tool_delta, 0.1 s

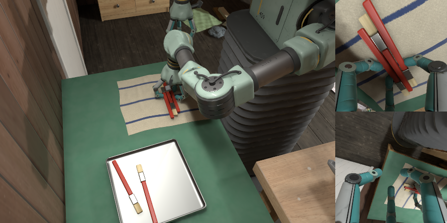R 54 627 941, 0 100 -5, 9 -5 -99, 48, tips 0 -32 146, 28 16 147, -28 16 147. L 17 748 722, -9 100 -3, -96 -9 -26, 44, tips 0 39 137, 22 -16 131, -18 -16 132. Base. Camera 753, 0 76 65, 100 0 0

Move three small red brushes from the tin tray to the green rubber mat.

R500501500500500500501t500500500i500500500m500500500 L502501500500500500485t500489497i498506498m504507497 B500500500
